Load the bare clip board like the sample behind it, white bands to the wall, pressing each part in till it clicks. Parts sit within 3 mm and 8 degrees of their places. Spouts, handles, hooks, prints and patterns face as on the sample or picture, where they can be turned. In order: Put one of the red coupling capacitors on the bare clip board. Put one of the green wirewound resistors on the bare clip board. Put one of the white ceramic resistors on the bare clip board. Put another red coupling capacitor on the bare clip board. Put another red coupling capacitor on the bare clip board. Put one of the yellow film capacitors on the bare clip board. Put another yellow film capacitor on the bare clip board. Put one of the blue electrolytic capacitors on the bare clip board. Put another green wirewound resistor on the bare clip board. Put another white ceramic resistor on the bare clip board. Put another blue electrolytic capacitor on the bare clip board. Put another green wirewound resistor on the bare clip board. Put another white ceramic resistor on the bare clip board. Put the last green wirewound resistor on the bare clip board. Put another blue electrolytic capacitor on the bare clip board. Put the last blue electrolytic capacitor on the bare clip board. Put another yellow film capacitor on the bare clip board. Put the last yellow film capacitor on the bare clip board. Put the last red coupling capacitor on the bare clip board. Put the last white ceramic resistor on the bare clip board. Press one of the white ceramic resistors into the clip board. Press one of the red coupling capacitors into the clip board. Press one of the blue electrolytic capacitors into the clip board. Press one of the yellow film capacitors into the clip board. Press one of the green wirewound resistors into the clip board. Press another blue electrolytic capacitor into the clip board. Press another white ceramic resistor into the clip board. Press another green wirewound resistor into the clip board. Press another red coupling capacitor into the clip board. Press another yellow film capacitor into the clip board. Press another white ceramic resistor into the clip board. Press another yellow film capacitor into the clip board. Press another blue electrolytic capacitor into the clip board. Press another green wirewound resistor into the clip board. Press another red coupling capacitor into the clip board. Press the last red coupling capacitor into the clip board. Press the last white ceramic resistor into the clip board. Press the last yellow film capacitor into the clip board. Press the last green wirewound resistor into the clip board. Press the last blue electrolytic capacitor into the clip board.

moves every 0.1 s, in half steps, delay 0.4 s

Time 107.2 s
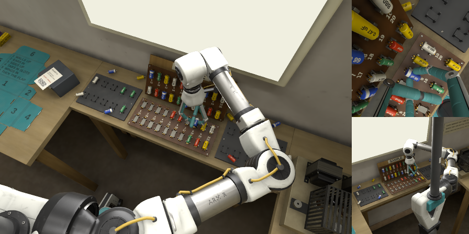C562 R516710360513599491464496407040t500553654i511506698m487505700e554648291

hold
Ri505503500m497502500
Ri508505500m496503500
Ri511506500m495503500
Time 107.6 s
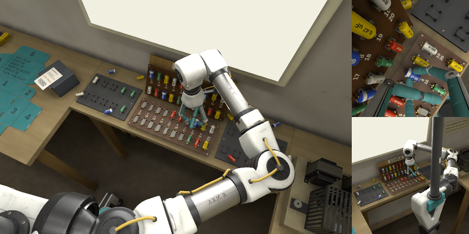C562 R516712359513599491464496407040t500553654i511506698m487505700e554649291

Ri503502500m498501500
Ri497499501m501500500
Ri495497501m502500500
hold
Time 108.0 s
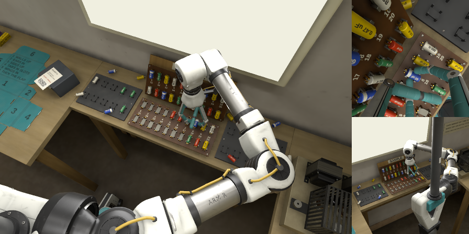C562 R516712360513599491464496407045t500553654i515509698m485507700e554649291

hold
hold
R497488499
R495478498m500501500
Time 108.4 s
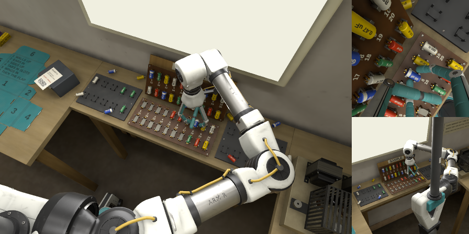C562 R516712360513599491464496407049t500553654i518510699m484508700e554649291

R479464503
R458456508503500501500e493472523
R420454518503502503500e481466546
R384458525505502506500e471456563
R358468531505502506500e457466581
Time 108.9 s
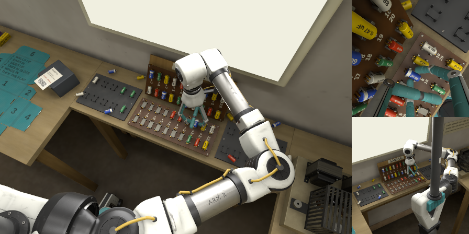C562 R516711360513599491464496407046t500553654i516509699m485508700e554648291

R342476533506502508500e444480591
R335484537506502508500e435494595
R332490536506502508500
R330496537506502508500
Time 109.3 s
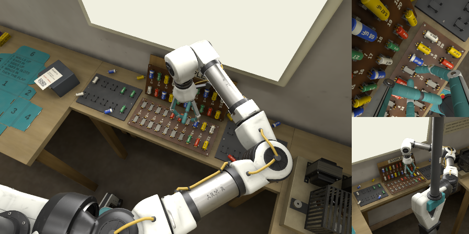C562 R506704362511599492463497407047t500553654i516509699m485509700e551643298

R332502536507502510500
R336510534507502510500
R346518532506502508500
R372526527505500506500
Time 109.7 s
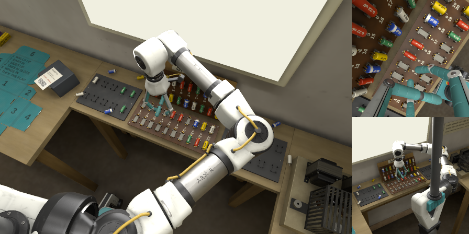C562 R480702368507600495462498407047t500553654i516509699m485509700e541641313

R403532519504500505500
R441526511
R471514504502500504500
hold
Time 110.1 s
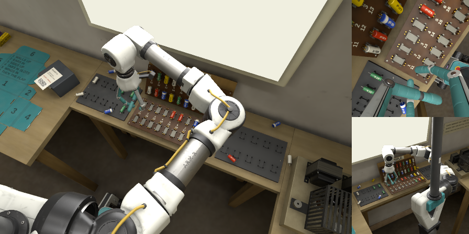C562 R454703374502600498461499408047t500553654i516509699m485509700e526643328

hold
hold
R490508502
R482520504
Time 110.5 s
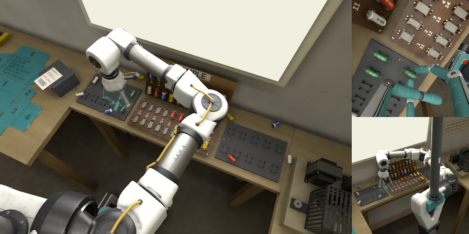C562 R442708377501600500461500408047t500553654i516509699m485509700e518646333

R482528504
R488530503
R494526501
R497520499
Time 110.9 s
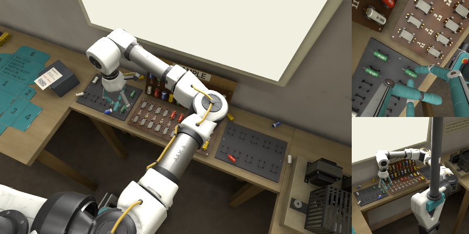C562 R441708377499600500461500408047t500553654i516509699m485509700e518646333

hold
hold
hold
hold
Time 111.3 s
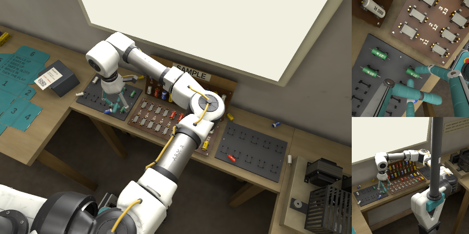C562 R439713378500600500461499408047t500553654i516509699m485509700e516648334

Ri492496500m508495500
hold
hold
Ri494497500m504498499
Ri491496499m507497498
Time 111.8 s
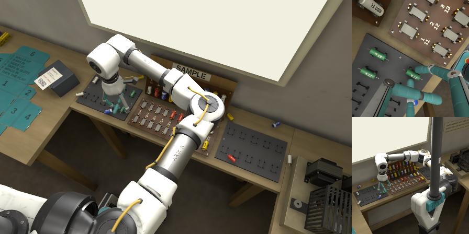C562 R439714378499600500461500408047t500553654i516509699m485509700e516649334

Ri488495498m509496497
Ri486495496m512496496
Ri484495493m514496495
Ri485497494m515497495
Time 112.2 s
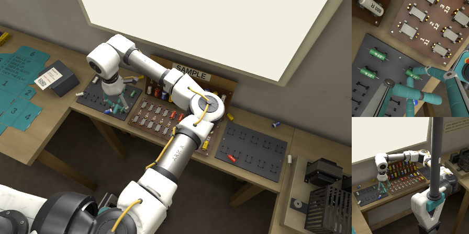C562 R439714378499600500461499408039t500553654i511506700m490505700e516649334

hold
hold
R497494499
R497486499
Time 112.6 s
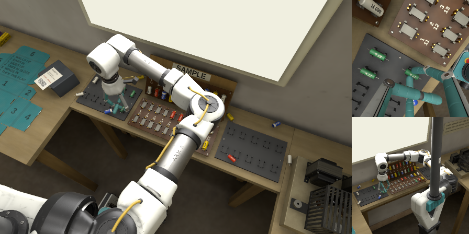C562 R439714378500600500461499408036t500553654i510503701m491503700e516649334

R497476499
R499470498
R513462494
R533458490
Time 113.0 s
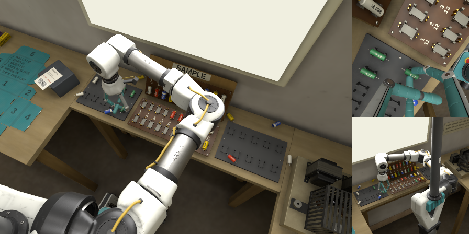C562 R439714378500600500461499408036t500553654i510503701m491503700e516649334

R569456482499502498500
R600458475
R628466469497502497500
R645476466
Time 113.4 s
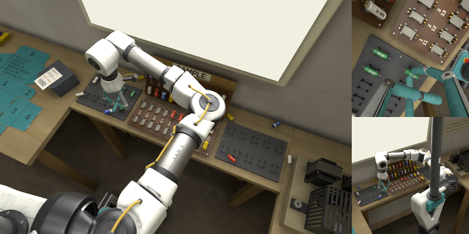C562 R440709378499600500462500408036t500553654i509503701m491503700e516647334

R650484464495500498500
R654490462495500498500
R656496461494500496500
R654502462e576492396
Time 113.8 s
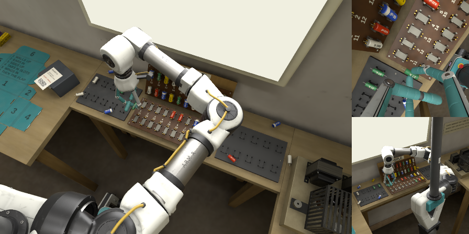C562 R457703374500600499461499408036t500553654i509503701m491503700e527644327

R648510464496502495500e568492397
R638516467
R612526472
R584530478498500496500
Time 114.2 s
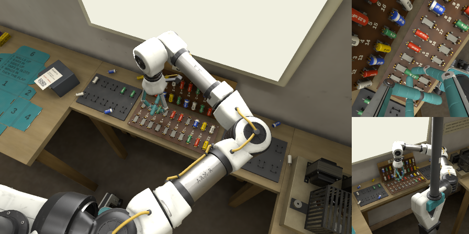C562 R482702368501600497461497408036t500553654i509503701m491503700e542643311

R549522487
R524512494
hold
hold
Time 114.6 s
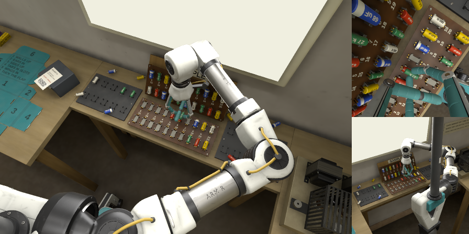C562 R503705363502600495460496409036t500553654i509503701m491503700e552642296

hold
hold
R497504497504502498500
R495510498505502498500
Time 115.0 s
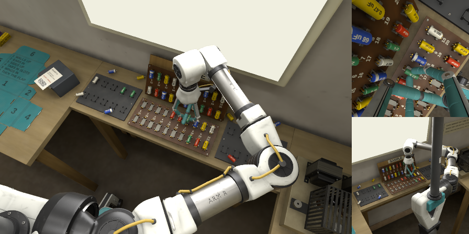C562 R508708362503600495460497408036t500553654i509503701m491503700e554643292

R497514497505502498500
R497516497504502498500
R497514497
R497510499
R497504499
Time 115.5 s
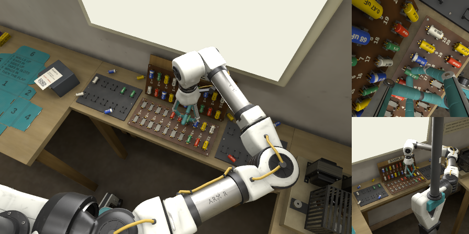C562 R508709362504600496459498409036t500553654i509503701m491503700e554643291

hold
hold
hold
Ri510506500m490506500
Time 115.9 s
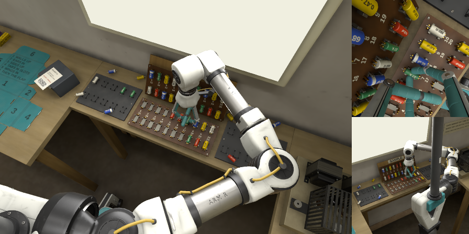C562 R508712362504600498459500409036t500553654i509503701m491503700e554644291

Ri512507499m488507499
Ri512506499m488506499
Ri503502500m496502500
Ri498500501m501500502
Ri495498503m504499504
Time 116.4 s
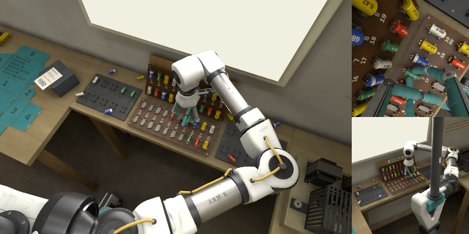C562 R508712362504600498459500409042t500553654i513506700m487506699e554645290

Ri493496502m507497503
Ri497498500m504498501
Ri500500499m500500499
Ri502502499m498502498
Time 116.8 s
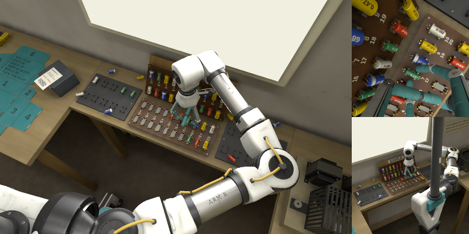C562 R508712362504600498459500409049t500553654i518509700m483509700e554645290

Ri502502499m498502498
hold
hold
hold
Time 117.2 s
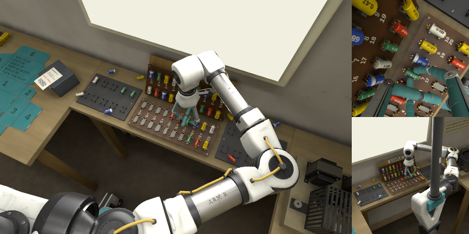C562 R508712362504600498459500409042t500553654i513507701m487507701e554645290

R497488499
R496478500
R481466506
R460460518502500499500
R426460535503500501500
R396464551504500500500
